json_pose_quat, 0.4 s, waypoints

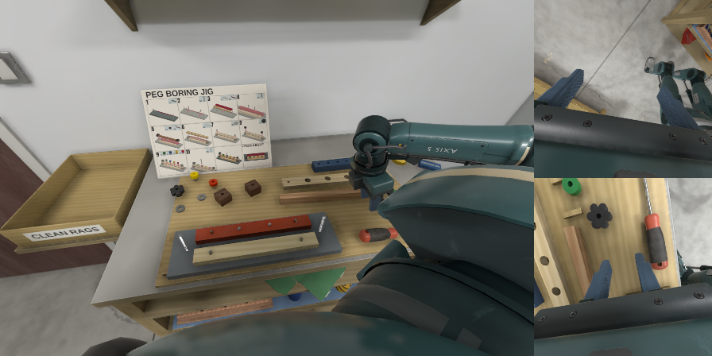R 234 -482 96, -15 -27 -95, -88 47 1, 36. L 271 513 289, 0 0 -100, 0 -100 0, 110. Base. Head -36 42. Camera 97 -49 502, 60 -44 -67, -59 -81 0
{"right": {"position": [0.234, -0.482, 0.096], "rotation": [0.136, 0.509, -0.846, 0.078], "gripper": 0.036}, "left": {"position": [0.271, 0.513, 0.289], "rotation": [0.000, -1.000, 0.000, 0.000], "gripper": 0.110}, "base": [0.000, 0.000, 0.000], "head": [-0.626, 0.732]}

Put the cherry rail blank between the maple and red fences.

{"right": {"position": [0.336, -0.479, 0.125], "rotation": [0.002, 0.503, -0.864, 0.001]}, "left": {"position": [0.271, 0.514, 0.289]}}
